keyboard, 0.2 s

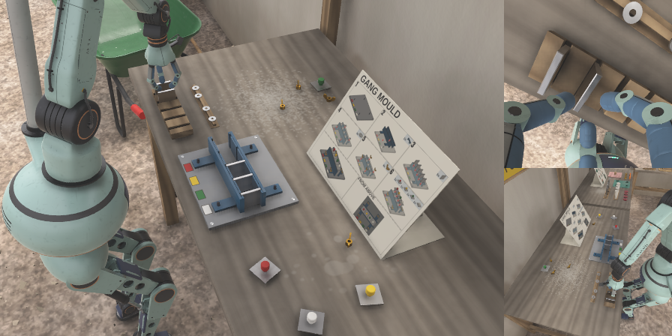R -284 982 1383, 0 100 0, 38 0 -93, 30, tips 0 -23 147, 20 11 147, -20 12 146. Base. Camera 1076, 0 70 71, 100 0 0

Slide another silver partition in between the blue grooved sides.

> d2 f20 w2 x10 thumb 0 5 0 index -5 -3 0 middle 3 -1 1
